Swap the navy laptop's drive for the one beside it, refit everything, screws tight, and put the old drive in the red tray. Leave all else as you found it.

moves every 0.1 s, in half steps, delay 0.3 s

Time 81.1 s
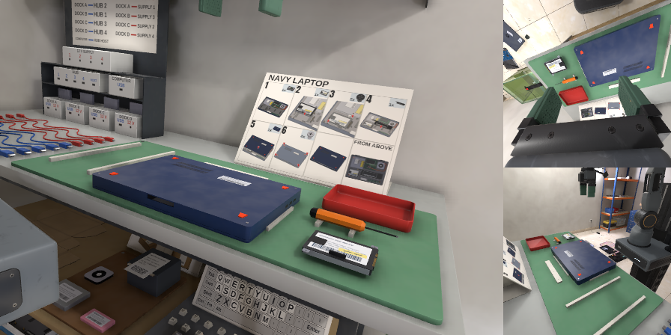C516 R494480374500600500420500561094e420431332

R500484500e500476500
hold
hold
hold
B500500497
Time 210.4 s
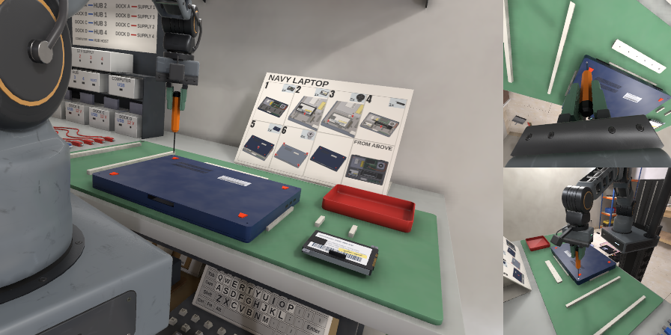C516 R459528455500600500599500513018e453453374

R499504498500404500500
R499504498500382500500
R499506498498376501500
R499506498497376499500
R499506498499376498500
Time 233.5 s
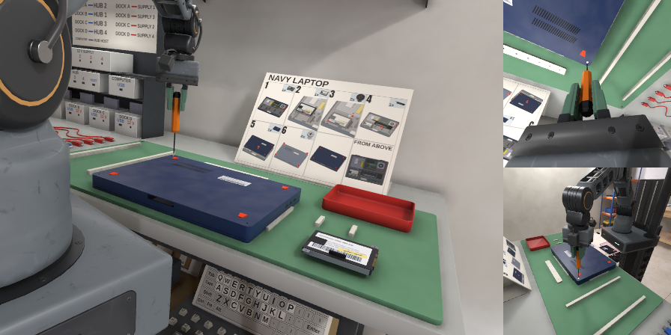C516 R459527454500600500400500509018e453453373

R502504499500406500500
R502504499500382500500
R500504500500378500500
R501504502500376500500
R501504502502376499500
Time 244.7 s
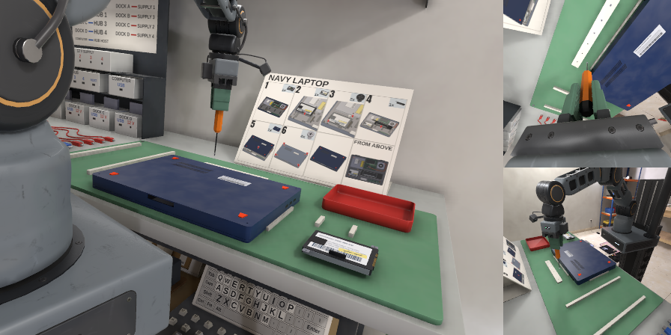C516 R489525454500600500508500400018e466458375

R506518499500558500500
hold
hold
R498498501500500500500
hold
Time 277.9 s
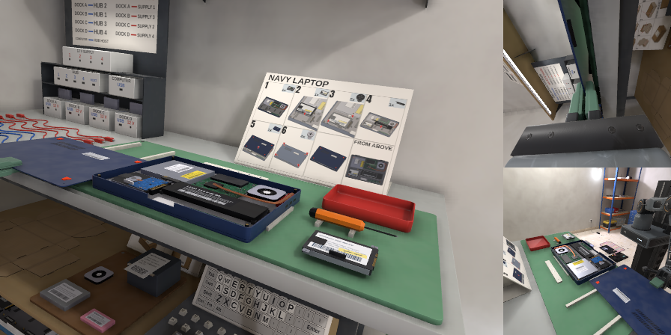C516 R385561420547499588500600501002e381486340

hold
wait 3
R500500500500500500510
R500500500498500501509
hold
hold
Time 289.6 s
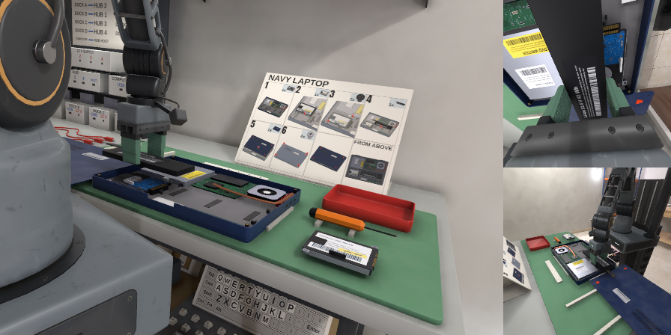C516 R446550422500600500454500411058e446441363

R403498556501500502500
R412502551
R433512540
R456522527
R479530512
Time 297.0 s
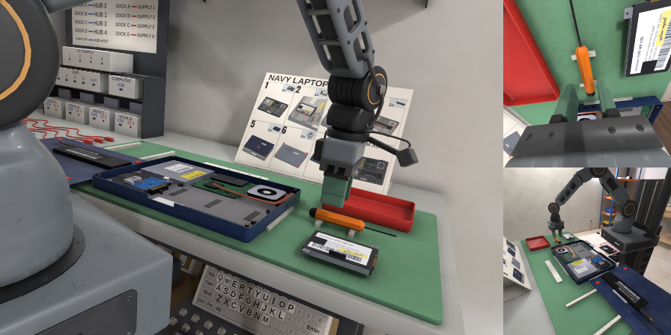C516 R543553389500600500454500411034e493448349

R500524500
hold
hold
R500498500500500500497
R500500500500500500496
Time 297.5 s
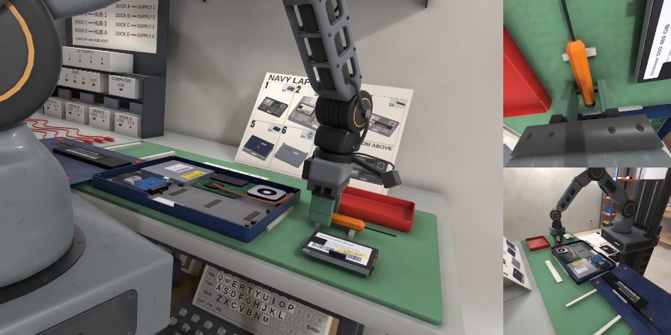C516 R541561390500600500453500412034e495451352

hold
hold
R500500500500500500497
hold
R500500500500500500497
hold
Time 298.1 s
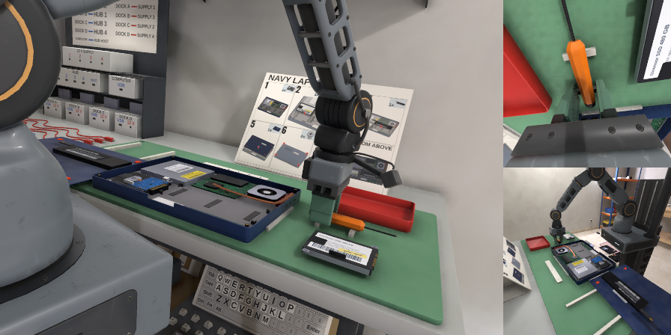C516 R541561390500600500453500412027e495451352

R500500500500500500497
hold
R500500500500500500497
hold
hold
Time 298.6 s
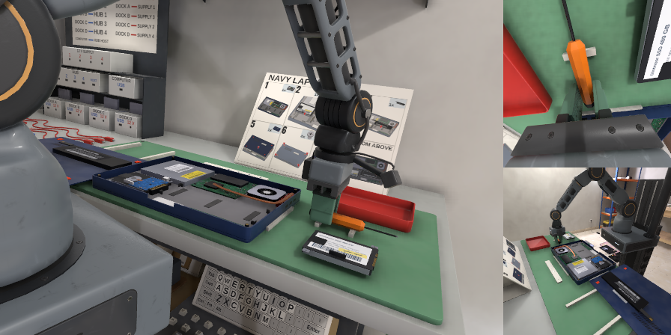C516 R541561390500600500453500412021e495451352

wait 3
R498474501
R497452502502500503500
R485446506508500514500
R475458512513500527500
R469466518517500534500
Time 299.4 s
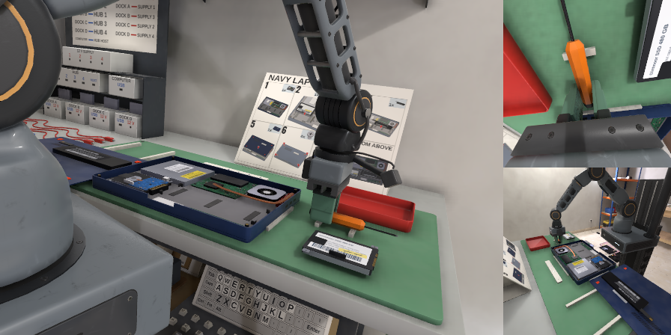C516 R541557391500600500453500412019e493449350

R467470518520500537500
R464472518520500537500
R464474518519498538500
R466476517519498538500
R471482514519500535500
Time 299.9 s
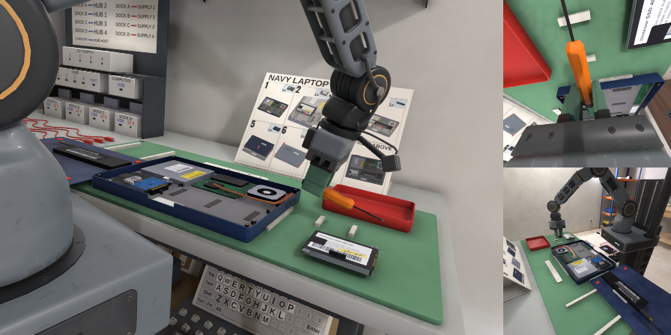C516 R534548394477597512453500412019e493447347

R483502507513500523500
R498520501506500510500
R507518496
R509506495
R510492494497500495500
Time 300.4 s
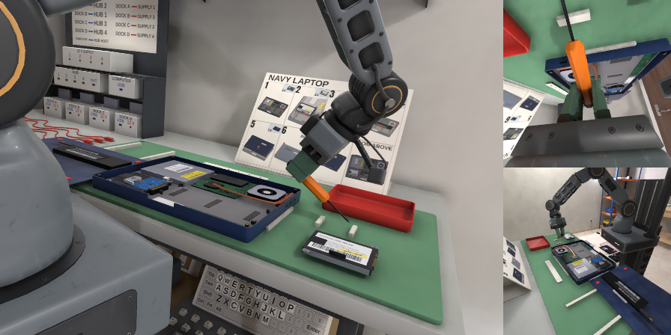C516 R526544398450583526453500412019e498450347

R514482492494500490500
R521474488490500483500
R526470485488500479500
R532468484487500477500
R538468481488500475500
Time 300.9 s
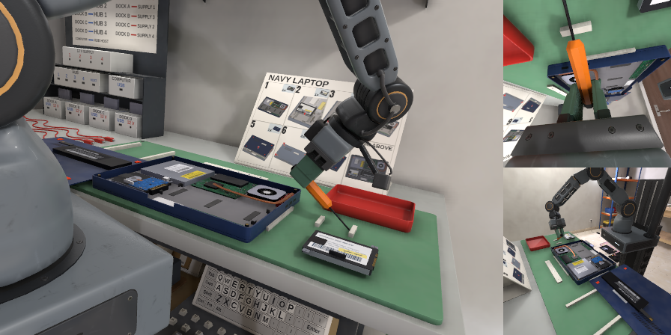C516 R529544396454585525453500412019e497449346

R541470479487500473500
R541474479484500472500
R543478478484500472500
R545482477487500473500
R543488478488500475500
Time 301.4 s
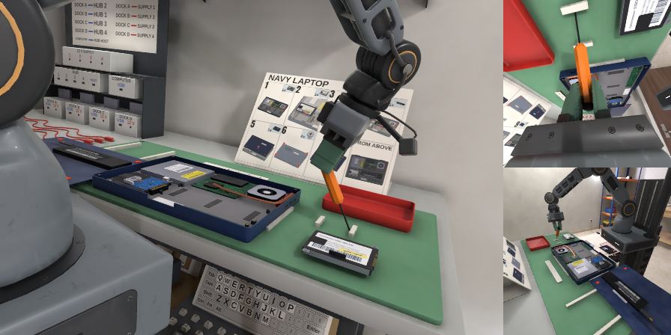C516 R539536391474595514453500412019e492443343

R538492481488500479500
R529496486490500483500
R523500487492500486500
R512506493
R503512498
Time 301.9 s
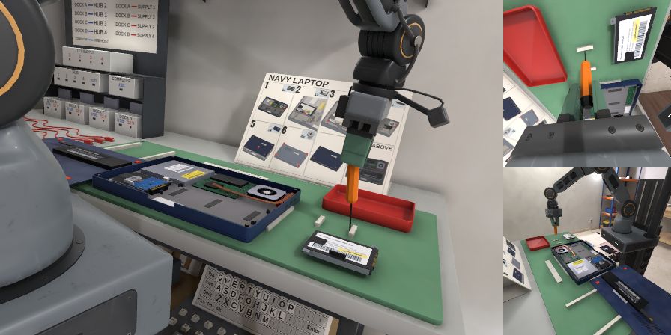C516 R549532386494600504453500412019e491442342

R499518498
R499520498
R499522498
R500518500
R498510501
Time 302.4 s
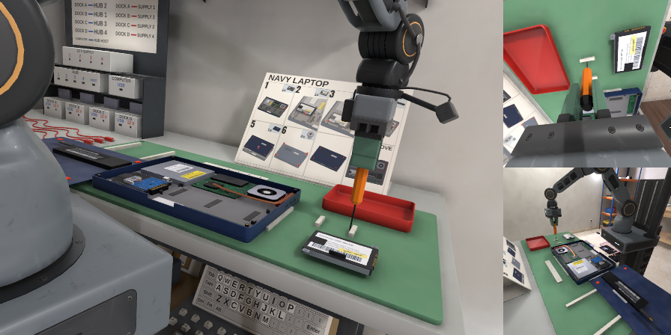C516 R552533384500600500453500411019e491442342

hold
hold
hold
hold
hold
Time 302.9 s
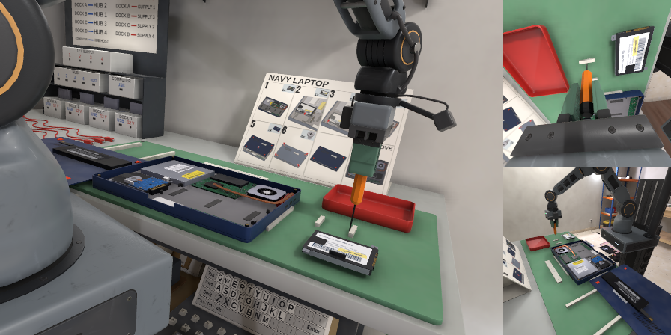C516 R552536384500600500454500411019e492443343

hold
R500502500500500500491
R500502500500500500491
R500502500500500500491
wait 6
R497488502
R494474501500508500500
R487454505500546500500
R475446509500588500500
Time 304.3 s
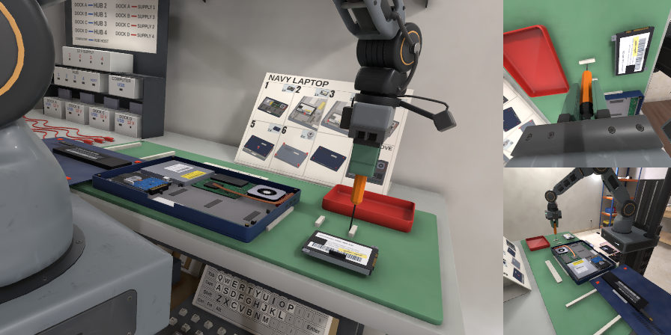C516 R552536384500600500454500411018e491443342

R446456519501610502500
R421472526501616502500
R406488532499616503500
R402496534499614503500
R401500532501614502500
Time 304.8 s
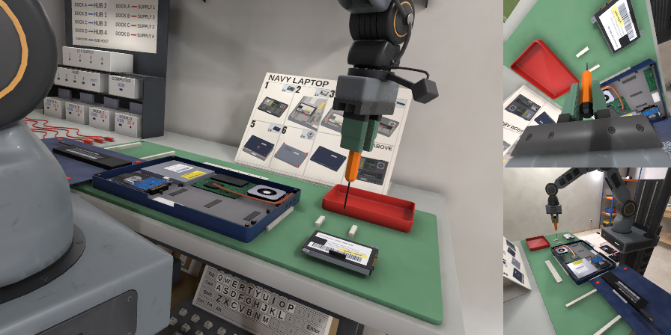C516 R543525387500600500410500456018e482436340

R401500532500616500500
R401500532501616502500
R401500532501614502500
R399500533501614502500
R399502533501616502500
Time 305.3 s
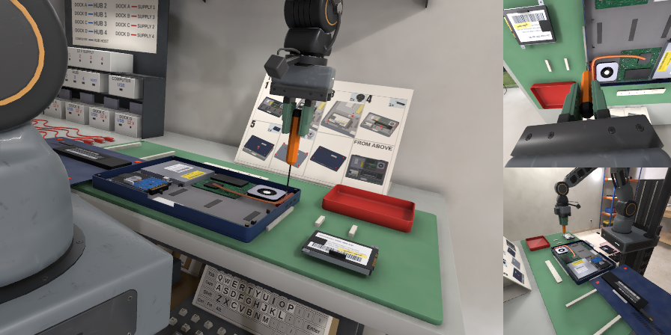C516 R518524396501600500417501556018e470431340

R401500532501616502500
R401500532501616502500
R401500532501616502500
R402502534501614502500
R407502531501614502500
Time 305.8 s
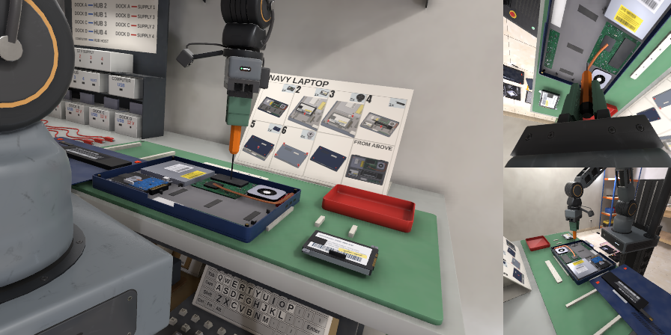C516 R492524405501600500507500600018e461429340

R417506528501616502500
R442516519501616502500
R467524511501608502500
R489520504501570502500
hold
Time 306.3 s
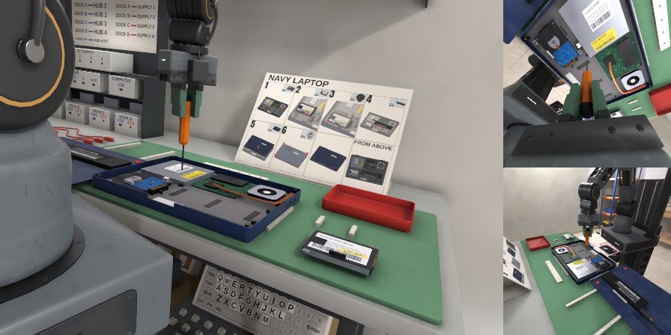C516 R469525413501600500590500544018e454429343

R500500500500504500500
hold
hold
hold
hold
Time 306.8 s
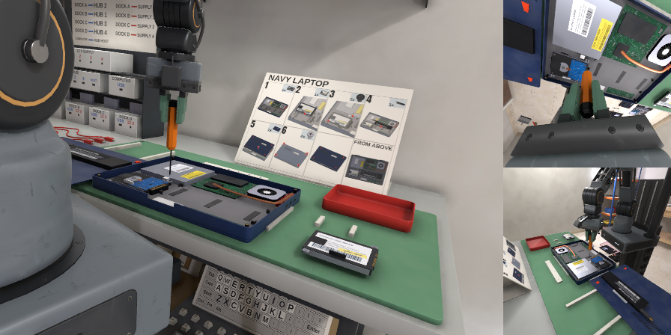C516 R466528414500600500600500504018e454430345

hold
R500506500
R502512499
R502512499
R500510500
R500508500
R500506500500492500500
R501504502500450500500
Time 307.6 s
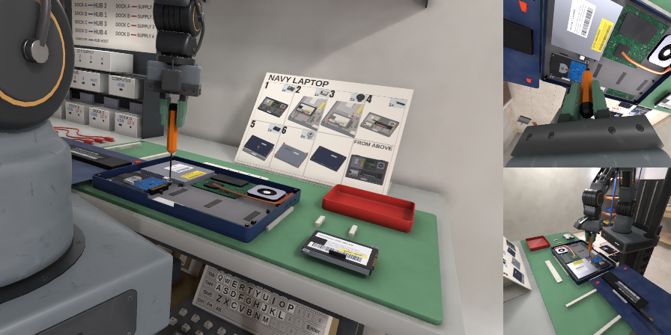C516 R466530414500600500600500504018e454431346

R500504500500406500500
R500504500500382500500
R500504500500376500500
R500506500500376500500
R500504500500376500500
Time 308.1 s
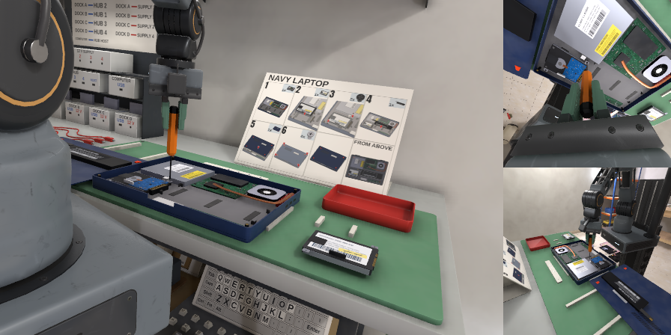C516 R466531414500600500588500547018e455431347

R500504500500376500500
R500506500500376500500
R502506499500376500500
R502506499500376500500
R500506500499374498500
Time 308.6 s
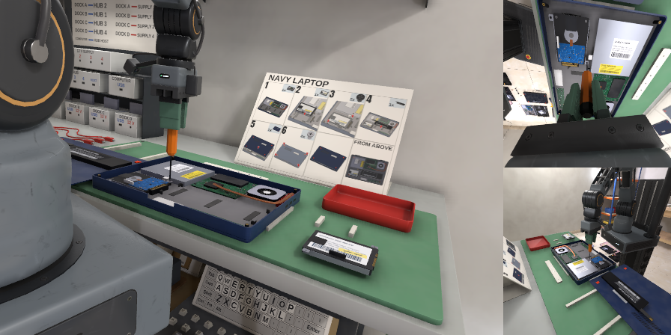C516 R466531414500600500496500600018e455431347

R500504500499374498500
R500504500499376498500
R500506500500376500500
R500506500500376500500
R500506500500376500500
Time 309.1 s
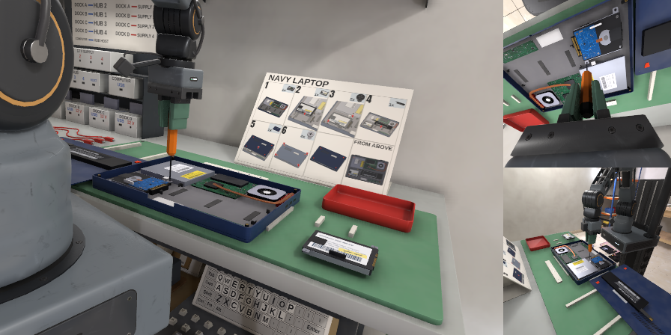C516 R466531414500600500408500540018e455431347

R500506500502376499500
R500504500502376499500
R501504502502376499500
R501506502499376498500
R500506500502376499500
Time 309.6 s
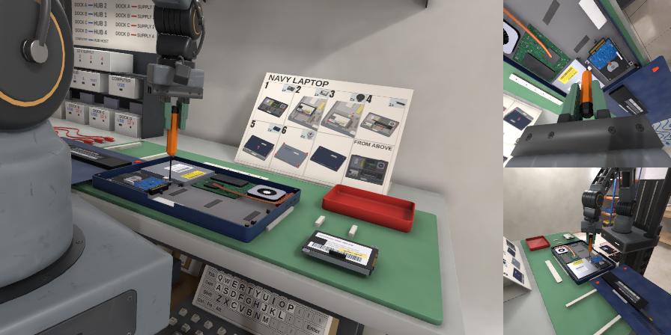C516 R466531414500600500424500435018e455431346

R500506500502374499500
R500504500502376499500
R500504500500376500500
R500504500500376500500
R500504500500384500500
